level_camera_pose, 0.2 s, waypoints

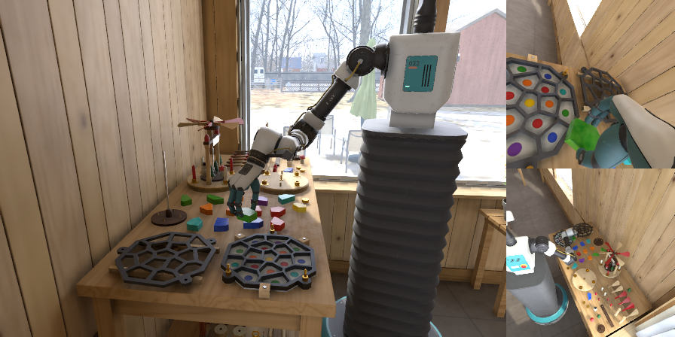R -23 388 863, -1 100 0, -72 0 -70, 41, tips 15 17 124, 24 71 125, 7 74 125, -10 43 56, -22 41 51. Base. Camera 489, 0 29 96, 100 0 0
R494597466499600500428500430041t500500500i500500500m500500500r500500500l500500500 B500500500

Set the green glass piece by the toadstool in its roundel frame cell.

R493598463500600500419500441026t501516497i498492499m500493498l501499500
